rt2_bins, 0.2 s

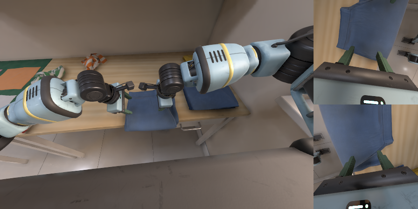R 492 -52 891, 31 11 -94, 95 2 32, 66. L 489 96 891, 29 -31 -91, -95 -1 -30, 65. Base. Head -6 54. Camera 186 -7 1300, 58 -6 -81, -10 -100 0

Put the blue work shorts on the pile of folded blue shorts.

0 104 124 121 116 127 120 103 105 128 121 123 126 124 103 128 128 128 128 128
